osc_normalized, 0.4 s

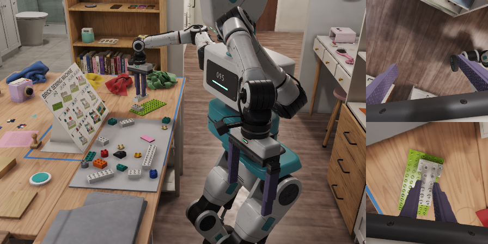R 196 -675 91, 0 0 -100, 52 -85 0, 24. L 354 471 288, 0 0 -100, 0 -100 0, 128. Base. Camera 838 1064 861, -41 -79 -45, -89 45 1

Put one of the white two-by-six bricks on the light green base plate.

[-0.140, -0.164, -0.131, 0.005, 0.006, -0.159, 0.99, 0.000, 0.000, 0.000, 0.000, 0.000, 0.000, -1.00, 0.000, 0.000, 0.000]
